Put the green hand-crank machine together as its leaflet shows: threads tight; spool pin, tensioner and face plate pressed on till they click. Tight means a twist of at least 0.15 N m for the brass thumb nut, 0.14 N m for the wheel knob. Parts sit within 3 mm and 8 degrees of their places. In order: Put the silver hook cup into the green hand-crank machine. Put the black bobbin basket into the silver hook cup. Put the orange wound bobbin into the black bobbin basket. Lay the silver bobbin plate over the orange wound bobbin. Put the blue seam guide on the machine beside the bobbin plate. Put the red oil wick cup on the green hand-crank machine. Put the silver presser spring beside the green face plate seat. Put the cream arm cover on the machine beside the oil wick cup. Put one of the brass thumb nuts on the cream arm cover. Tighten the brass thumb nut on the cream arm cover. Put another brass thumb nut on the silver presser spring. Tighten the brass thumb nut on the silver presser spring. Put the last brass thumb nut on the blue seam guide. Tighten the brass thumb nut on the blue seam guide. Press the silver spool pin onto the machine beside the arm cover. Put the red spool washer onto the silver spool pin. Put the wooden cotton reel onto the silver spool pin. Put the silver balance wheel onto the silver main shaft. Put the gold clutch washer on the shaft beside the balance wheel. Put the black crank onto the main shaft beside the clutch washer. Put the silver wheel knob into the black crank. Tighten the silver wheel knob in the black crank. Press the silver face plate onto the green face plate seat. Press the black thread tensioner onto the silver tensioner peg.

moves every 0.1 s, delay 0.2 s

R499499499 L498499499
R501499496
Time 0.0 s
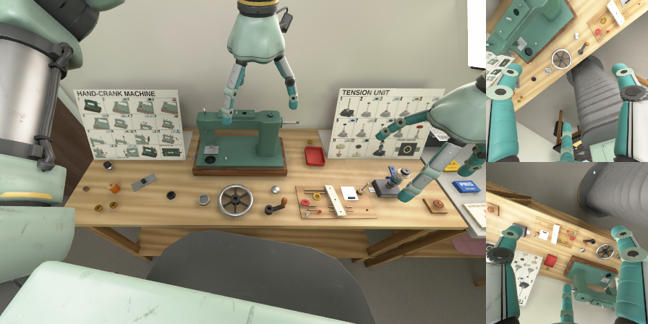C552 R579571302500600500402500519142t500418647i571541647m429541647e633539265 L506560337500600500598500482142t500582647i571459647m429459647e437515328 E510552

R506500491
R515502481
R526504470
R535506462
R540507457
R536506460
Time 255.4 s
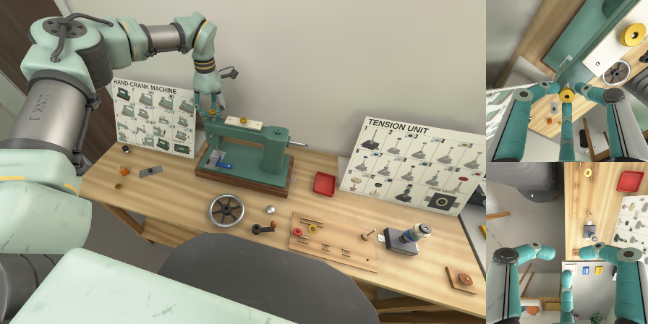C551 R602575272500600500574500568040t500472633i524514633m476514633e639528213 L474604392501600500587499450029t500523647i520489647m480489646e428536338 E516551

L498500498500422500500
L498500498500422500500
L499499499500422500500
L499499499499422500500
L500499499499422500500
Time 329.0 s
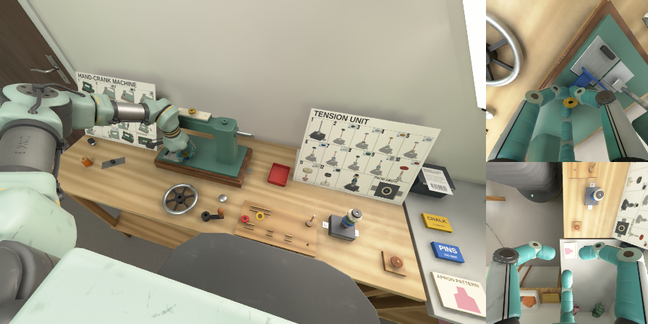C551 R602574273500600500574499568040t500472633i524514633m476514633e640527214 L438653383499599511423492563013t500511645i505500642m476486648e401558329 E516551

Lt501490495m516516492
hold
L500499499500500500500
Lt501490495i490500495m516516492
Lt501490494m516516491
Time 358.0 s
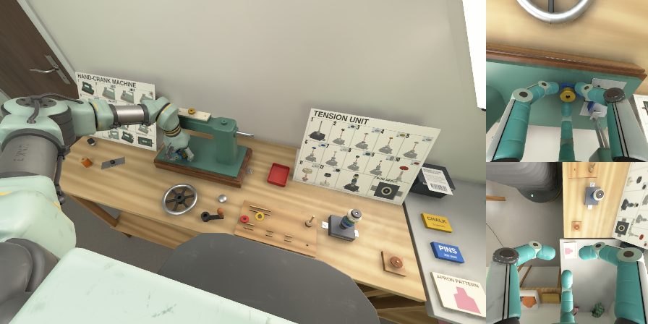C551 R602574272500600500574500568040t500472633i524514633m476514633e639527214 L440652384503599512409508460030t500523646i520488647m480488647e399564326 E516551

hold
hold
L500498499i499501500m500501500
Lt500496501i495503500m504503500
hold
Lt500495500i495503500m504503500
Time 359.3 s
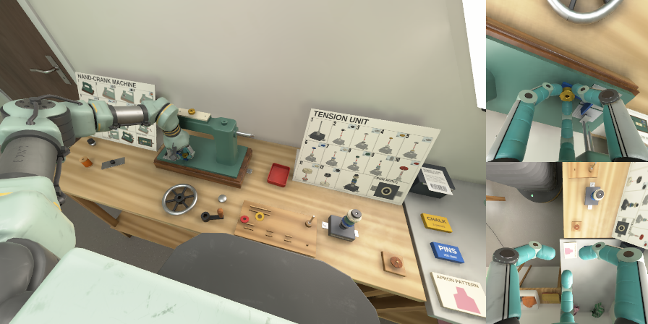C551 R602575272500600500574500568040t500472633i524514633m476514633e639528214 L440653384503599513418510443020t500517646i514491647m483490646e398564326 E516551

L500498499500531504500
L500498499500538505500i489507494
L500498499501533505500
hold
L500498499500511502500t500490495i487508493m515507493
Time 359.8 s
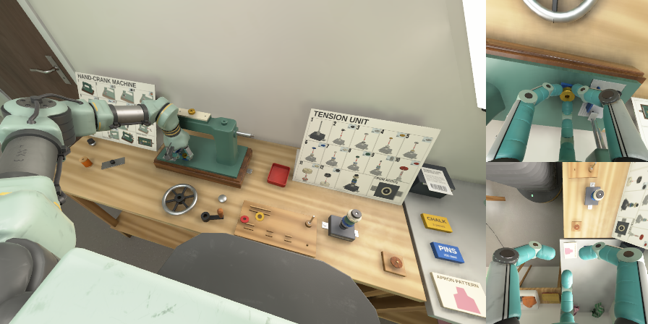C551 R602575272500600500574500568040t500472633i524514633m476514633e640528214 L440653384503599512406507466019t500517646i514491646m483491647e399564326 E516551

Lt500489495i486509492m516508492
Lt500487494i484509491m518509491
hold
hold
L501498499500508502500
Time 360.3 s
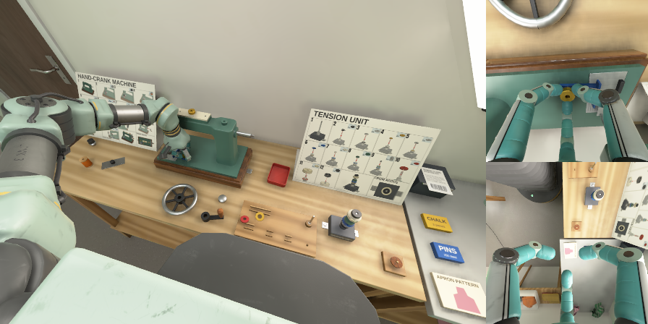C551 R602575272500600500574500568040t500472633i524514633m476514633e640528214 L440653384503599512401505485019t500517646i514491646m483491646e399563326 E516551

L501498499500521504500
L501498499500538506500
L501498499500553508500t500488494i485509491m517508491e509492507
L501498499500558509500t500494497i493504496m508504496
L501498499500555509500t500500499i500499500m500499500
L501498498500533505500t500501499i501499500m498499500
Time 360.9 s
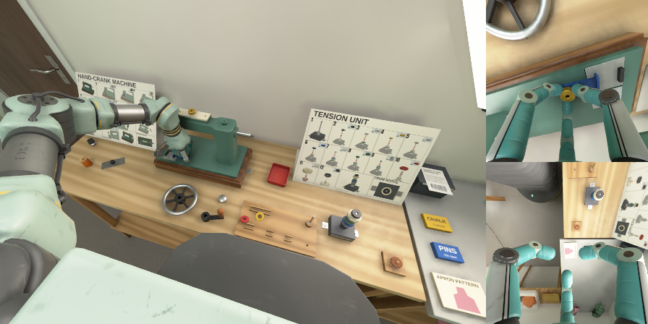C551 R602575272500600500574500568040t500472633i524514633m476514633e640527214 L440653384502599512401500516019t500517646i514492646m483491646e400562327 E516551

L500498498500503501500t500502499i502498500m497498500
L500498499500471496500t500502500i503498500m497498500
L500498499499447493500t500502500i503498500
L499499499499433490500m499499500
L499499499499427489500t500499500i500501500m501500500e497508497
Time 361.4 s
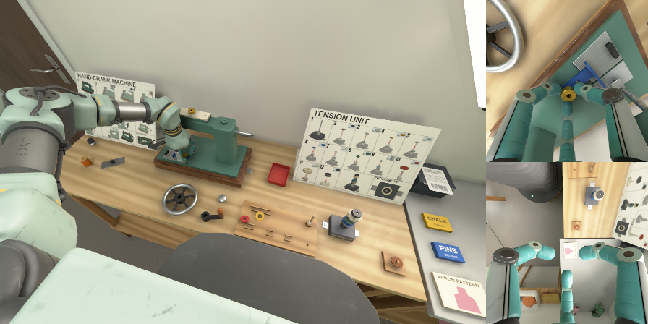C551 R602574272500600500574500568040t500472633i524514633m476514633e640527214 L440652384501599512413495549026t500522646i516490646m480490646e401560328 E516551

L499499499500430490500t500495500i497503500m505502500
L499498499500438491500
L499498499499462494500t500495500i496502500m505502500
L499499499499495499500t500501500i496502501m500500499
L500499499500528504500t500496498i496502498m505504497
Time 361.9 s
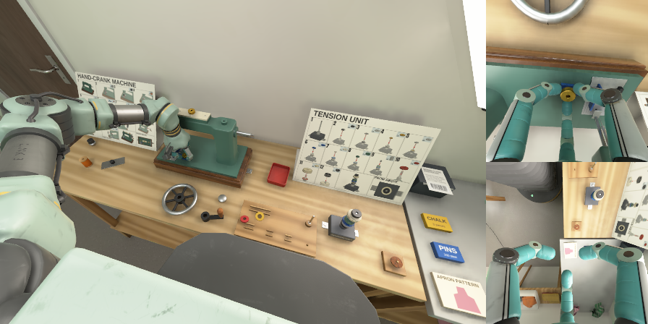C551 R602574272500600500574500568040t500472633i524514633m476514633e639527214 L440652384503599513408508462023t500520647i516491646m482489647e399563327 E516551

L500499499500552508500t500491496i490505494m511508494
L500499499501566510500t500488494i487508491m515510492
L500498499500573511500t500491496i491506494m512507494e510490507
L500498500500570510500t500496499i496503499m506503498
L500498500500563509500t500501500i501499501m500499500
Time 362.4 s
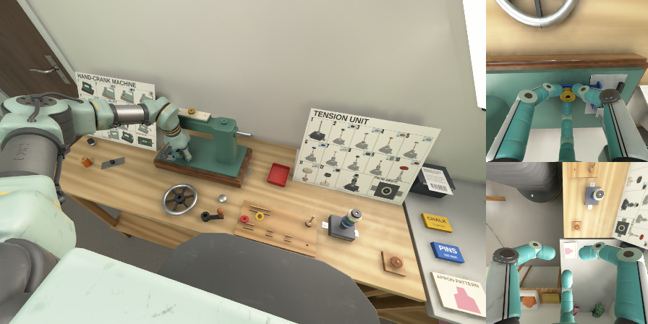C551 R602574272500600500574500568040t500472633i524514633m476514633e639527214 L440652384502599512401504489019t500518646i513492646m482490646e399563327 E516551

L500498500500538506500t500502500i502499501m498499500
L500498499500506501500t500503499i502498500m497498500
L501498499500472496500t500503500i503498500m497498500
L501498499500447492500i503498500
L500498499499433490500i504498500m500499500
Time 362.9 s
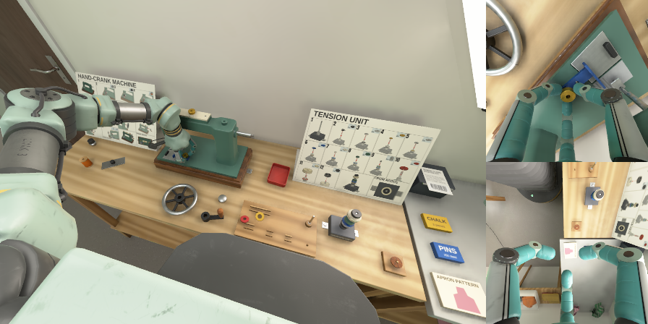C551 R602575272500600500574500568040t500472633i524514633m476514633e640528214 L440653384500599511417494555024t500521646i515491646m481489646e401560328 E516551

L499499498499427489500t500499500i501500500m501500500e496507497
L499499498499430490500t500495500i496503500m504502500
L499498499499438491500t500495500i496503500m504503500
L499498499499462494500t500495500i496503500m504503500
L500499499500495499500t500500499i496503500m500501500
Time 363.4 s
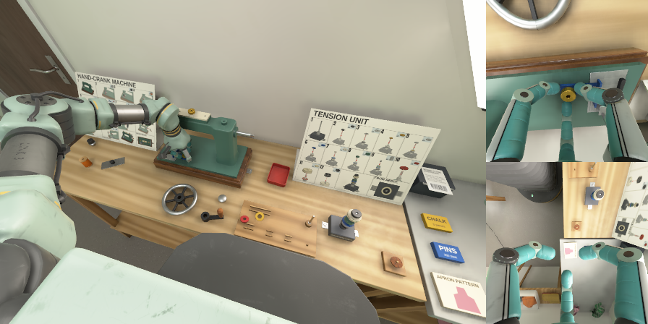C551 R602574272500600500574500568040t500472633i524514633m476514633e639527214 L440652384503599512403505478027t500521647i518489647m480488647e399562327 E516551

L500499499500528504500t500498499i498500499m502501499
L500499499500552508500t500493497i492504496m508505496
L500499499500566510500t500489496i489507494m513507494
L500498499501573511500
L501498499501571510500t500496499i496503498m506503498e510492508
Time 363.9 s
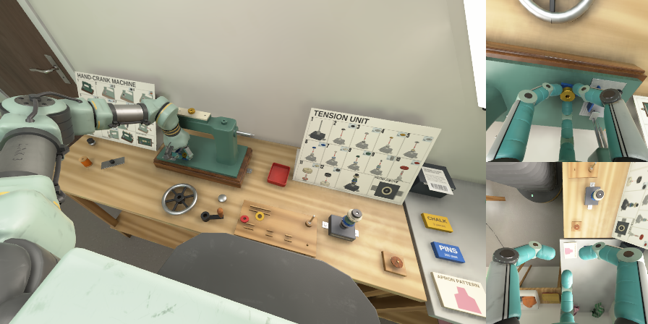C551 R602574272500600500574500568040t500472633i524514633m476514633e639527214 L440652384503599512404506472021t500518646i514491646m482490647e399563327 E516551

L501498499500563509500t500501500i501499500m499499500
L501498499500538506500t500502499i502499500m498498500
L500498499500505501500t500503499i503498500m497497500
L500498499500472496500t500503499i504498500m497497500
L500498499500447493500t500502500i503498500m498499500
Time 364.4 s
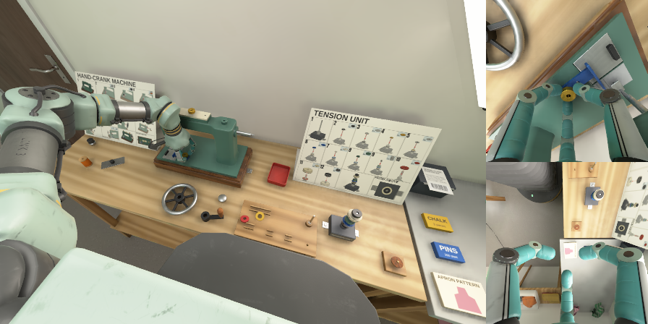C551 R602574272500600500574500568040t500472633i524514633m476514633e639527214 L440652384500599511416494554023t500520647i514491646m481490647e401560328 E516551

L499499499499433490500i503498500
L499499499499427489500i501501500m501500500
L499499499499430490500t500496500i497503500m504502500e497507496
L499498499499438491500
L499498499500463494500t500495500i496502500m504503500
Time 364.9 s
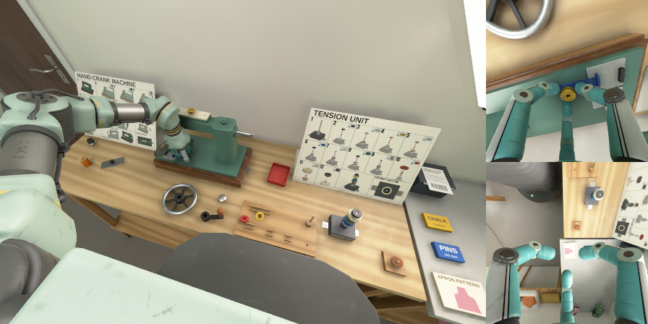C551 R602574272500600500574500568040t500472633i524514633m476514633e639527214 L440652384502599512400503497030t500523646i519488646m479488647e399562327 E516551

L499499499500495499500t500495500i496502500m501500500
L500499499500528504500t500499500i500500501m501501499
L500499499500552508500t500496498i494504497m508505497
L500499499500566510500t500492496i489507494m513507494
L500499499500573511500e510490507
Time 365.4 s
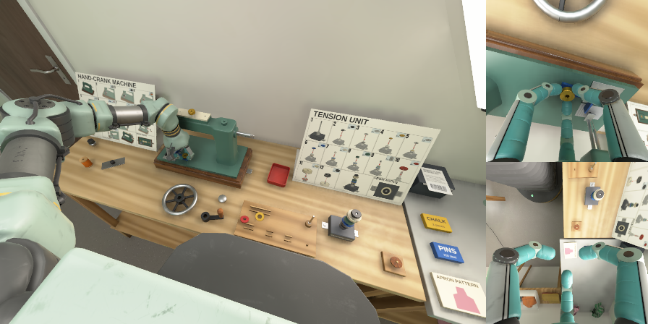C551 R602575272500600500574500568040t500472633i524514633m476514633e639528214 L440653384503599512410508458022t500518647i515491647m481489647e398564326 E516551

L501498499500570511500t500497499i496503498m506503498
L501498499500563509500t500501500i501499500m499499500
L501498499500538505500t500502500i502498501m498498500
L500499499500505501500t500502500i503497501m496497500
L501498499500472496500t500503500i504498501m496498500
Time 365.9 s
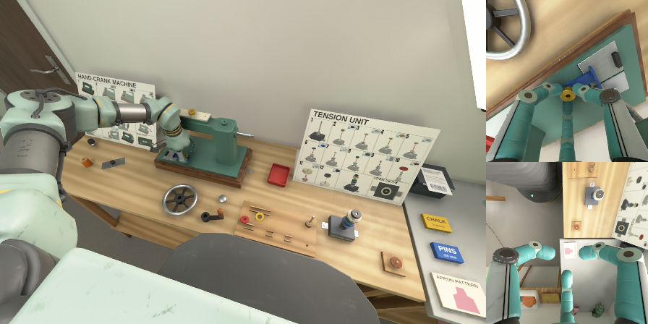C551 R602575272500600500574500568040t500472633i524514633m476514633e640528214 L440653384500599511410495544021t500519647i515492646m482491647e401561328 E516551

L500498499500447493500i503498500m498499500
L499498499499433490500i502499500
L499499499499427489500t500499500i500501500m501500500
L499499499499430490500t500494500i495503500m505502500e497507497
L499498499500438491500
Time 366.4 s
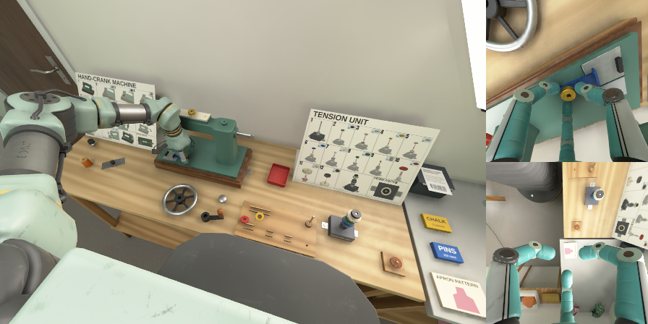C551 R602575272500600500574500568040t500472633i524514633m476514633e639528214 L440653384501599511401499517030t500523647i519489647m478488647e400562327 E516551

L499498500500463495500t500494500i495503500m505502500
L500499499500495499500t500500499i495503499m502501499
L500499499500528504500t500495497i493503496m505504497
L500499499500552507500t500490495i487506493m511508494
L500499499500566510500t500487494i485508491m514509492
